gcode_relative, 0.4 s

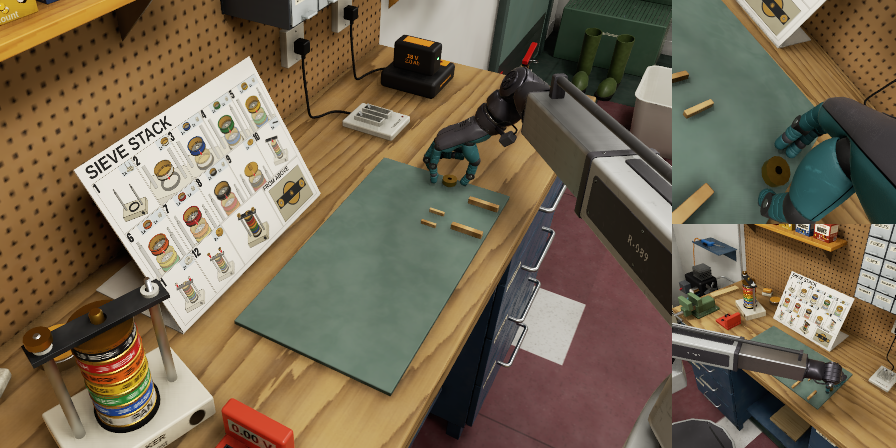R 623 -451 28, -1 1 -100, 93 37 0, 44, tips 15 18 122, 24 77 123, 6 77 123, -9 31 78, -18 33 70. Base. Camera 166 541 794, 46 -62 -64, -80 -60 0

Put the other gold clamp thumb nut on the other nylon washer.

G91 G1 X0.0 Y0.0 Z-0.8 A0.0 B0.0 C0.0 S32.9
M100 (thumb) 0.1 6.4 0.0
M100 (index) 0.0 -7.6 0.0
M100 (middle) 0.0 -8.2 0.0
